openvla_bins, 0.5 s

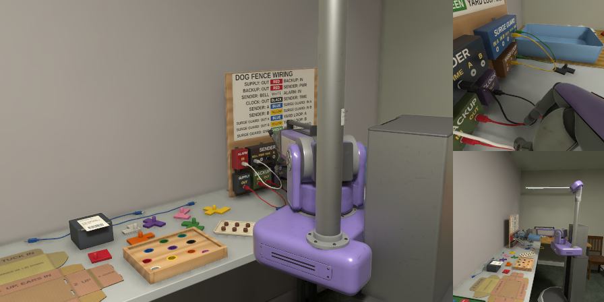R 234 83 1765, -36 71 60, 86 1 51, 8, tips 15 29 122, 15 66 123, 7 36 87, -8 32 78, -18 32 70. Base. Camera 626, -3 -97 -22

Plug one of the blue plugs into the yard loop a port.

47 108 89 131 92 119 21 128 128 128 128 128 128 128 128 128 128 128 128 128 128 128 128 128 128
